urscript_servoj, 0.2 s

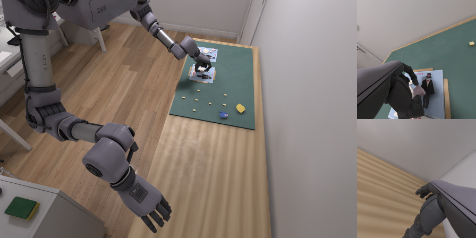R joints 1 26 110 22 -73 9, 486 -386 1039, 0 0 -100, 100 0 0, 96, tips 15 -12 123, 26 105 124, 5 106 125, -16 106 122, -40 102 103. L joints -35 19 100 -22 -50 83, 240 447 861, 2 -4 -100, -56 -83 2, 13, tips 15 -26 109, 22 -63 110, 5 -44 64, -12 -42 57, -28 -39 52. Torso joints 720. Base. Camera 627 -488 1654, -31 53 -79, 84 53 3
servoj([0.0153, 0.4527, 1.9256, 0.3788, -1.2660, 0.1598]) # right
rq_move(0) # right
set_thumb([0.015, -0.012, 0.123]) # right
set_index([0.026, 0.105, 0.124]) # right
set_middle([0.005, 0.106, 0.125]) # right
set_ring([-0.016, 0.106, 0.122]) # right
set_little([-0.040, 0.102, 0.103]) # right
servoj([-0.6148, 0.3401, 1.7525, -0.3844, -0.8792, 1.4459]) # left
rq_move(221) # left
set_thumb([0.015, -0.026, 0.109]) # left
set_index([0.022, -0.063, 0.110]) # left
set_middle([0.005, -0.044, 0.064]) # left
set_ring([-0.012, -0.042, 0.057]) # left
set_little([-0.028, -0.039, 0.052]) # left
set_torso([0.720])
set_base([0.000, 0.000, 0.0000])

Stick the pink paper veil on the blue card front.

servoj([0.0163, 0.4520, 1.9251, 0.3790, -1.2667, 0.1594]) # right
servoj([-0.4930, 0.3122, 1.7062, -0.3743, -1.1823, 1.6854]) # left
rq_move(255) # left
set_thumb([0.016, -0.030, 0.107]) # left
set_index([0.022, -0.060, 0.108]) # left
set_middle([0.005, -0.045, 0.064]) # left
set_ring([-0.011, -0.041, 0.058]) # left
set_little([-0.027, -0.039, 0.052]) # left
set_base([0.000, 0.000, -0.0003])
